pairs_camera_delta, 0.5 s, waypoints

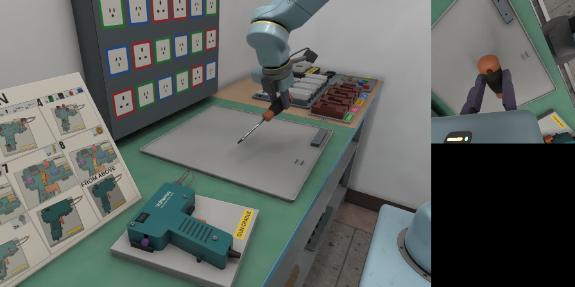R 171 -100 768, 31 70 64, 61 38 -70, 30. Base. Camera 414, 1 -89 -46

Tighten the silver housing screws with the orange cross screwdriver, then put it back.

position x=-73 y=+66 z=-87 rotation rx=+9.4 ry=-25.2 rz=-20.8 grip=-30 | base forward=+0 left=+0 turn_left=+0.0
